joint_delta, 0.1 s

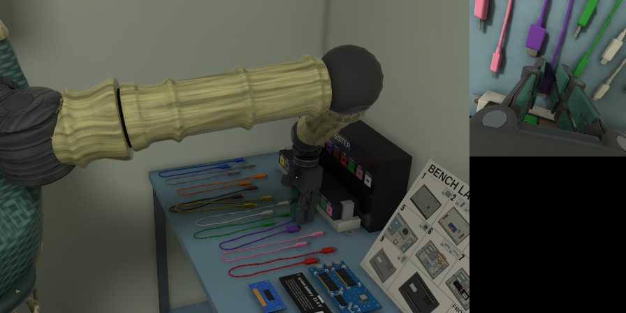R joints 105 49 43 94 99 53 -112, 757 -389 28, 0 0 -100, 51 86 0, 19. Torso joints 777. Base. Camera -471 -926 862, 76 47 -45, 53 -85 2

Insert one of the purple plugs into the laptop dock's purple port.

R508488509494516516504481 B500500500
